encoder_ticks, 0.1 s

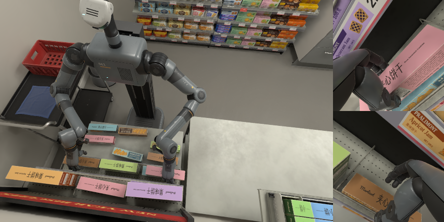R joints 26 40 -41 107 25 -75 50, 585 -153 244, -10 2 -99, 99 3 -10, 65, tips 16 5 124, 27 87 125, 6 87 125, -16 86 121. L joints 7 58 -22 111 25 -63 35, 567 373 256, 1 21 -98, -100 0 -1, 46, tips 17 -15 124, 26 -77 125, 6 -77 125, -15 -76 121. Torso joints 775. Base. Camera 662 366 1254, -44 -7 -89, -18 98 1
2347,2506,1585,3260,2337,1194,2618,65,16,5,124,27,87,125,6,87,125,-16,86,121,2128,2705,1793,3306,2327,1326,2443,46,17,-15,124,26,-77,125,6,-77,125,-15,-76,121,775,0,0,2048

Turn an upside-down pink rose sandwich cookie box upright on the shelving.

2257,2549,1628,3356,2349,1320,2576,73,16,0,124,28,93,125,6,93,125,-17,93,121,2009,2722,1815,3448,2165,1344,2498,30,18,-30,122,25,-67,124,6,-71,124,-15,-74,120,775,0,0,2048
